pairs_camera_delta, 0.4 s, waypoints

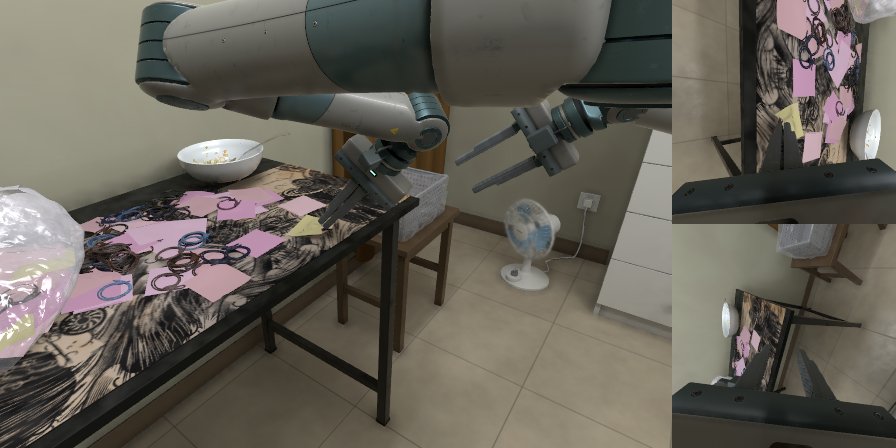R 255 -96 787, -67 38 64, 55 83 8, 50. L -15 -8 787, -56 57 60, -70 -71 2, 2. Camera 1136, -2 -89 -46

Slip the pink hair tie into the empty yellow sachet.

R: position x=+0 y=+0 z=+0 | L: position x=-4 y=-10 z=-3 rotation rx=-1.3 ry=+1.2 rz=-2.2 grip=-1
